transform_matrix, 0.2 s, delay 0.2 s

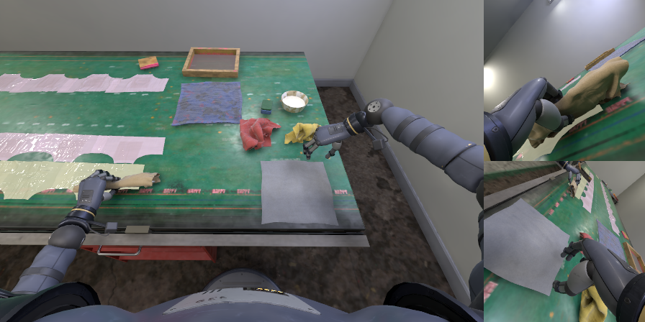R 544 -274 933, 0 3 -100, 4 100 3, 54, tips 15 12 124, 24 81 126, 6 81 125, -10 40 66, -22 39 59. L 461 442 892, 70 0 -71, -71 0 -70, 12, tips 15 -23 125, 21 -51 126, 3 -48 126, -12 -65 121, -27 -55 109. Base. Head 0 55. Camera 122 0 1500, 57 0 -82, 0 -100 0
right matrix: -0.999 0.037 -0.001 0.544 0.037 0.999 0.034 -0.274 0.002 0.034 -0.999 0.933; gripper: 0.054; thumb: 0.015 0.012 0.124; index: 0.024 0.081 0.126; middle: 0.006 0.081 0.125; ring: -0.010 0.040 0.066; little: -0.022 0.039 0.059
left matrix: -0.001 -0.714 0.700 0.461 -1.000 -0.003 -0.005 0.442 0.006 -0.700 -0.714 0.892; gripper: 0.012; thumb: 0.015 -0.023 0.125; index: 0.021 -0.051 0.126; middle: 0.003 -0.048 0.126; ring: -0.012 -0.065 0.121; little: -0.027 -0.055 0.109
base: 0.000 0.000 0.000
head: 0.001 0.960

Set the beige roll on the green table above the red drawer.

right middle: 0.006 0.082 0.125; ring: -0.010 0.040 0.065; little: -0.021 0.039 0.059
left matrix: -0.001 -0.707 0.707 0.446 -1.000 -0.003 -0.004 0.442 0.005 -0.707 -0.707 0.888; gripper: 0.000; thumb: 0.016 -0.042 0.120; index: 0.020 -0.039 0.121; middle: 0.004 -0.043 0.124
